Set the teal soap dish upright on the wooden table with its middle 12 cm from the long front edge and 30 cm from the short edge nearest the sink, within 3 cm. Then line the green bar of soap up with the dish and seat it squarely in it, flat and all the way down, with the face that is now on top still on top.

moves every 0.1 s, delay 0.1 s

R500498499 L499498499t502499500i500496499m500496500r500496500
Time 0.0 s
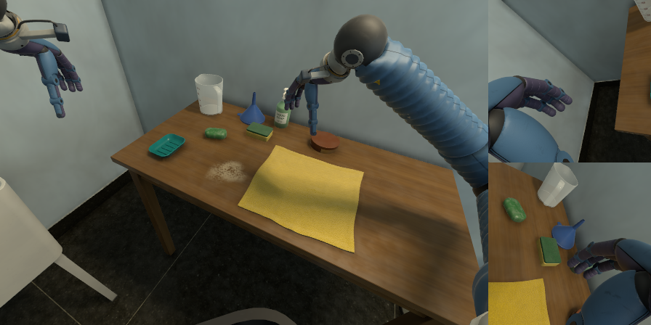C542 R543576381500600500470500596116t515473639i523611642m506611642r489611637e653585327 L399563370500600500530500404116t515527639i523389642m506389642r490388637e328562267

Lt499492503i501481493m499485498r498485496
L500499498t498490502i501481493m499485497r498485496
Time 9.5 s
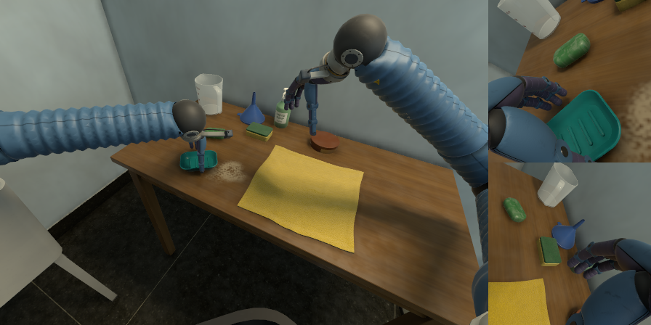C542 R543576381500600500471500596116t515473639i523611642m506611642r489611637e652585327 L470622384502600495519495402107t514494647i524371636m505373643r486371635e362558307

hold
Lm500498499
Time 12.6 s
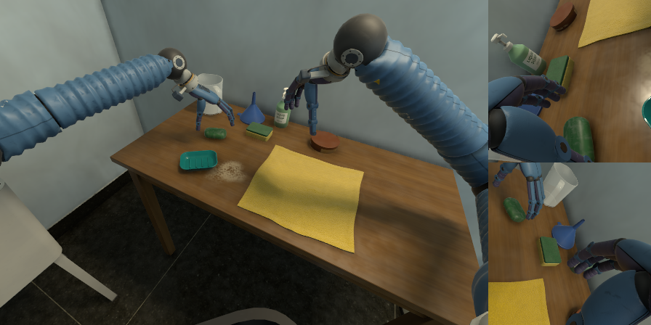C543 R543576381500600500471500596116t515473639i523611642m506611642r489611637e652584327 L473610419495600498404495471111t513494647i525369635m506365640r487368633e380564318

L501499515500519501500e535500515
L501499515501518501500e536497516
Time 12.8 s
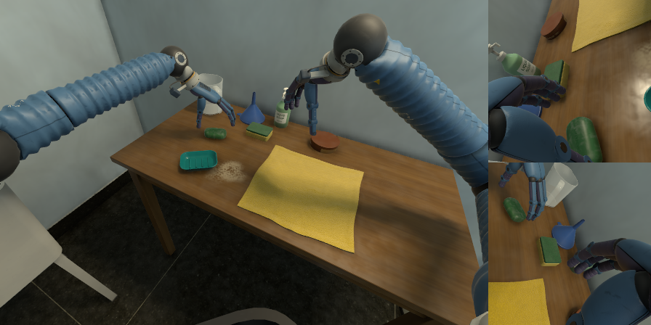C542 R543576381500600500471500596116t515473639i523611642m506611642r489611637e652585327 L473611423495600499401495488111t513494647i525369635m506365640r487368633e386565321

L500498513501517500500e535498514
L499499507500511500500
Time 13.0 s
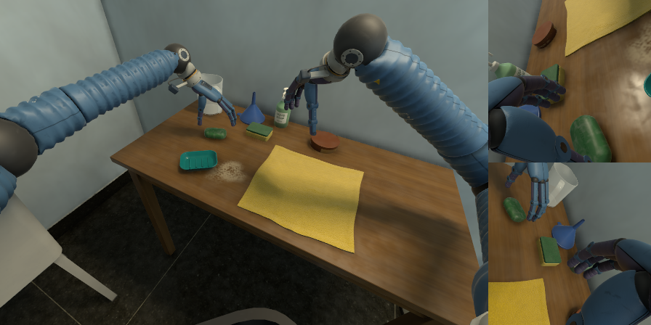C543 R543576381500600500471500596116t515473639i523611642m506611642r489611637e652584327 L473611426495600500400495499111t513494647i525369635m506365640r487368633e393564324

hold
hold
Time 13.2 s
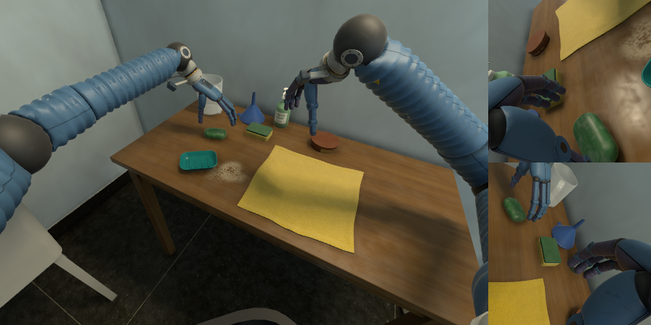C542 R543577381500600500471500596116t515473639i523611642m506611642r489611637e652585327 L473611429495600500401495511111t513494647i525369635m506365640r487368633e397564326

hold
hold
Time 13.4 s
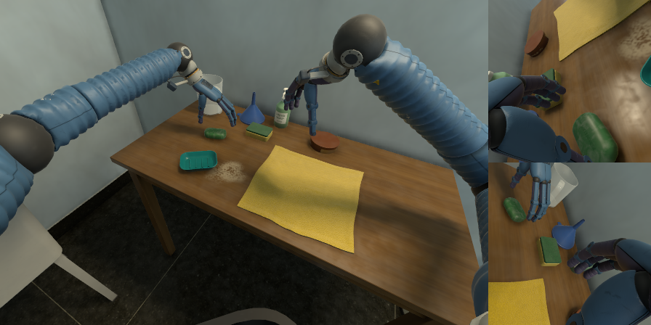C542 R542577381500600500470500596116t515473639i523611642m506611642r489611637e652585327 L473611429495600500401495512111t513494647i525369635m506365640r487368633e397564326

L500507501500501500500
L500515504500503500500
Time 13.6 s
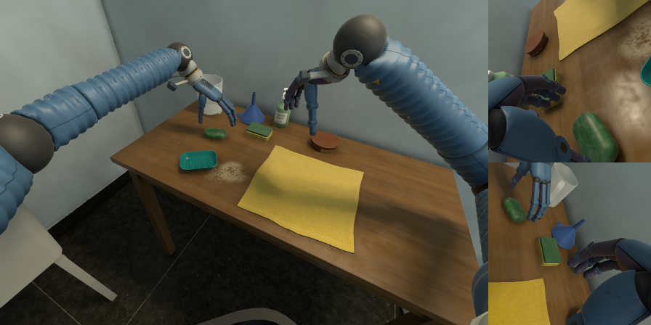C542 R543577381500600500470500596116t515473639i523611642m506611642r489611637e652585327 L473612429495600501401495512111t513494647i525369635m506365640r487368633e397564326

L499520504
L499518502501502500500
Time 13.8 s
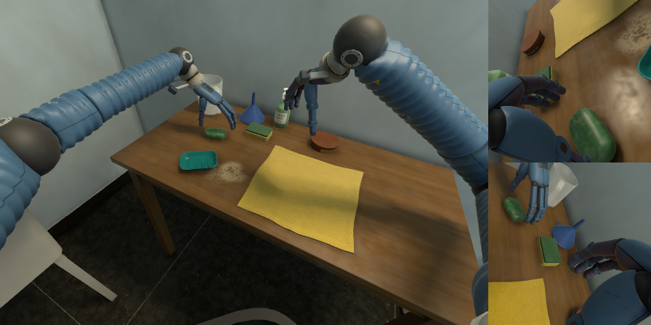C542 R543577381500600500471500596116t515473639i523611642m506611642r489611637e652585327 L473616430495600500401495514111t513494647i525369635m506365640r487368633e399566326

L499516499
L500512499
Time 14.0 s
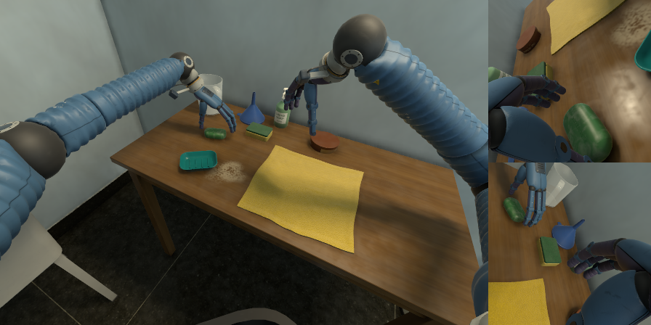C542 R542577381500600500470500596116t515473639i523611642m506611642r489611637e651585327 L473620430495600501401495515111t513494647i525369635m506365640r487368633e401568326

L500506499
hold
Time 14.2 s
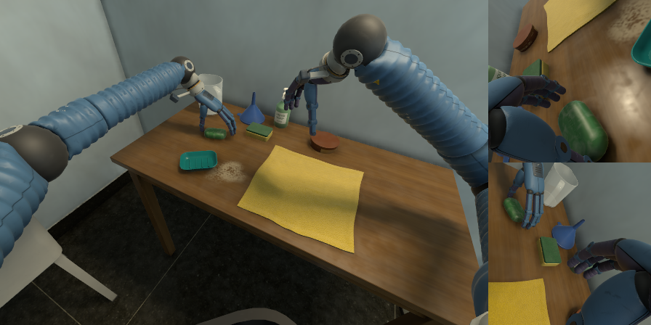C542 R542576381500600500471500596116t515473639i523611642m506611642r489611637e652585327 L473623431495600501401495515111t513494647i525369635m506365640r487368633e401570326

hold
hold
Lt502497500i499512505m500512504r500502500
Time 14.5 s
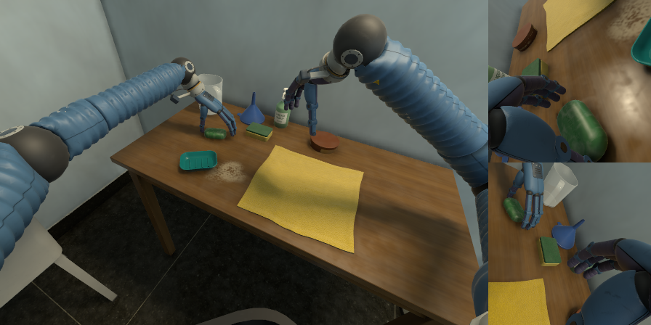C542 R542577381500600500471500596116t515473639i523611642m506611642r489611637e652585327 L473623431495600501401495515111t513494647i525369635m506365640r487368633e401570326

Lt501497500i500512505m501513504
Lt501497500i500512505m501513504
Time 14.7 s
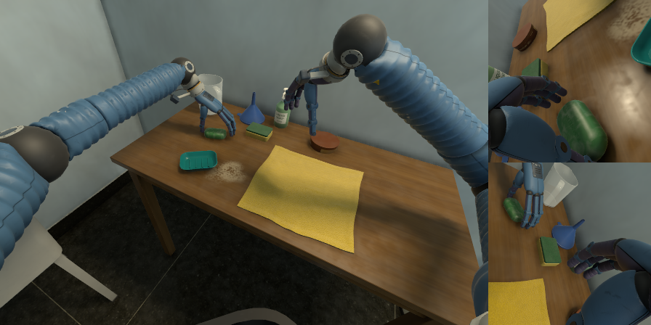C542 R542577381500600500471500596116t515473639i523611642m506611642r489611637e652585327 L473623431495600501401495515102t514492647i524377638m506373643r487370634e401570326

Lt500496500i500512504m500513503
Li499512503m500511502
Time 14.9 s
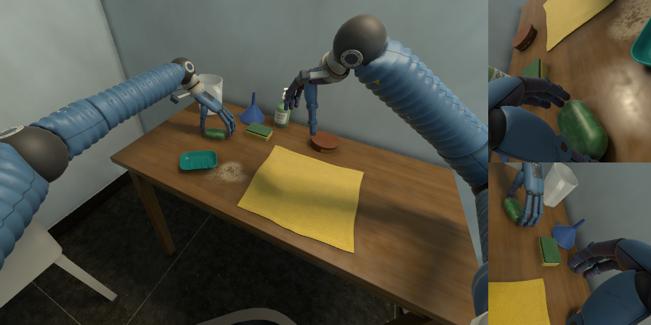C542 R542577381500600500471500596116t515473639i523611642m506611642r489611637e652585327 L473623431495600501401495515093t514490647i524383640m507381645r487370633e401570326

Lt500497501i499509502m500508501
Lt500497501i499509502m500505500
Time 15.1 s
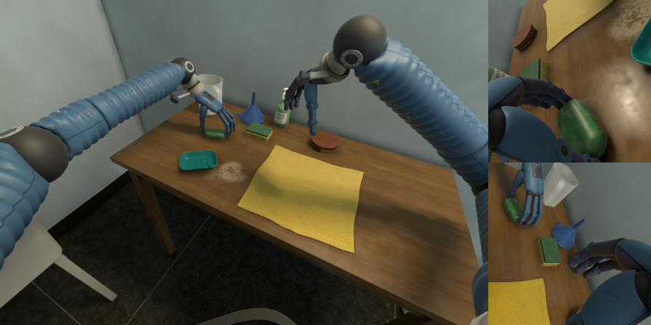C542 R542577381500600500471500596116t515473639i523611642m506611642r489611637e652585327 L473623431495600501401495515085t514489647i524390642m506389646r487370633e401570326

Li499512502m500504499
Li499512502m500504499
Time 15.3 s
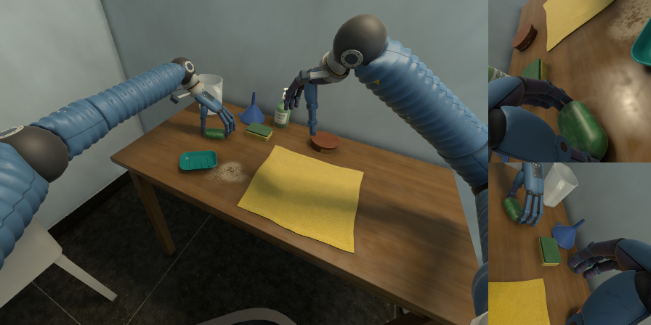C542 R542577381500600500471500596116t515473639i523611642m506611642r489611637e652585327 L473623431495600501401495515083t514490648i524393643m506391646r487370633e401570326

Li500512502m500504499
Li500511501m500505499
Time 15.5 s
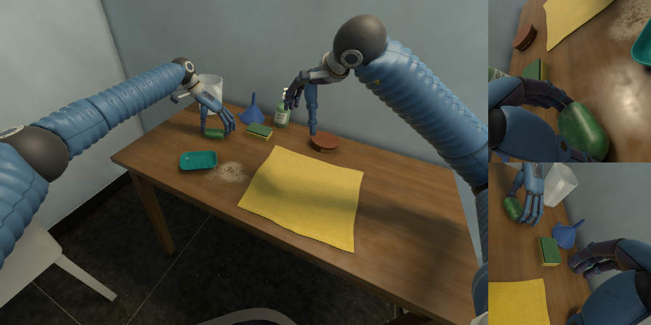C542 R542577381500600500471500596116t515473639i523611642m506611642r489611637e652585327 L473623431495600501401495515083t514492647i523395643m506393645r487370633e401570326

Lt501493501m500505499
hold
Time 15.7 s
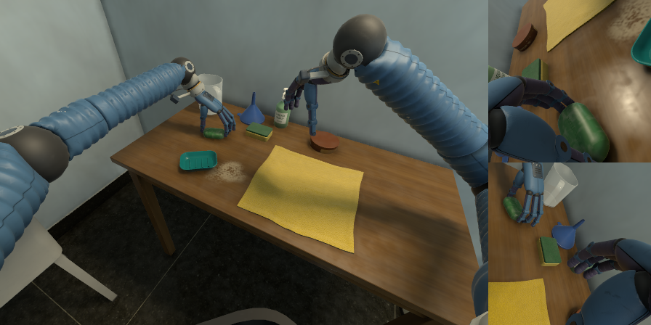C542 R542577381500600500471500596116t515473639i523611642m506611642r489611637e652585327 L473623431495600501401495515082t514493647i524397644m506396645r487370633e401570326

L499493498
L499484498e504491503
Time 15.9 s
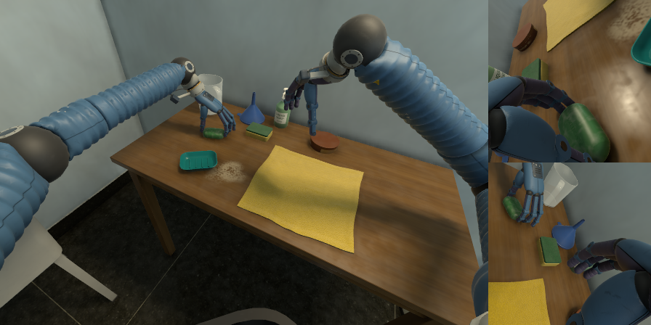C542 R542577381500600500471500596116t515473639i523611642m506611642r489611637e652585327 L473623431495600501401495515082t514494647i524398644m506397644r487370633e401570326

L498474493500498500500
L496467483500495500500
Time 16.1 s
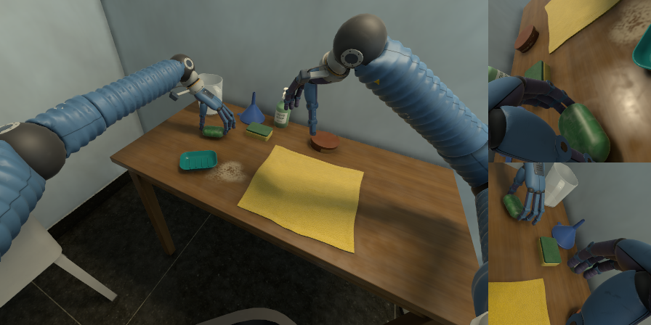C543 R543576381500600500471500596116t515473639i523611642m506611642r489611637e652584327 L473619430494600501401494515082t514494647i524398644m506397644r487370633e401568326

L493472470500492500500
L490483458500491500500e454499480
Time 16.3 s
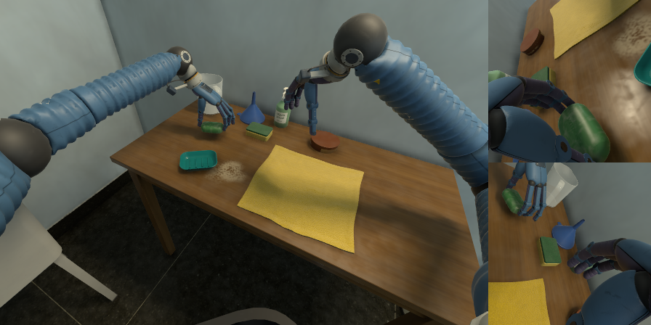C543 R542576380500600500471500596116t515473639i523611642m506611642r489611637e651584327 L472613426494600501401494510082t514494647i524398644m506397644r487370633e395566325

L489493452500490499500e450502475
L489497450500489499500e452504473
